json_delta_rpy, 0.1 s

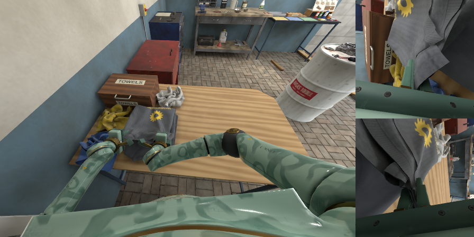R 439 34 908, 81 -14 -58, 56 -13 82, 8. L 476 245 906, 80 -15 -58, -57 10 -82, 5. Base. Head -5 52. Camera 109 -7 1475, 61 -5 -79, -9 -100 0

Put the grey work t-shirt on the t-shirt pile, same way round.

{"right": {"position": {"x": -2.2, "y": 0.5, "z": -2.3}, "grip": 0.05}, "left": {"position": {"x": -1.8, "y": 0.3, "z": -2.4}, "grip": 0.00}}
